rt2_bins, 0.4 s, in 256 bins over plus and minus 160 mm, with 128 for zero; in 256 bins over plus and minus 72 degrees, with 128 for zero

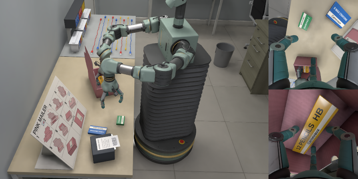R 509 27 24, 0 0 -100, -99 -16 0, 83, tips 0 -52 147, 42 25 147, -42 25 147. L 514 347 143, -1 -1 -100, 72 69 -1, 100, tips 0 64 148, 48 -27 147, -48 -28 148. Base. Camera 620 1412 1105, -17 -75 -64, -98 20 3

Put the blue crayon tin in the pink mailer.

0 124 114 200 128 128 132 104 128 129 128 128 128 128 128 128 128 178 178 98 128 128 162 56 128 130 127 134 124 128 122 125 128 128 128 128
